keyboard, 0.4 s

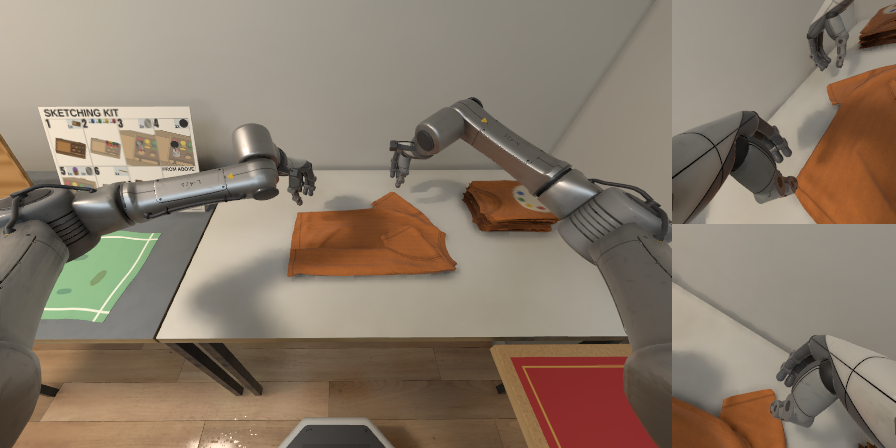R 183 468 636, -10 100 0, 0 0 100, 29, tips 15 28 134, 24 73 135, 6 73 135, -11 73 131. L -90 468 555, 7 100 0, -42 3 -91, 29, tips 15 -28 134, 25 -73 135, 6 -73 135, -11 -73 131. Base. Head 0 46. Camera 559, 0 72 69, 100 0 0

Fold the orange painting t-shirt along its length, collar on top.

R> d1 f13 w1 x1 L> d1 f12 w5 i1 e15 j1
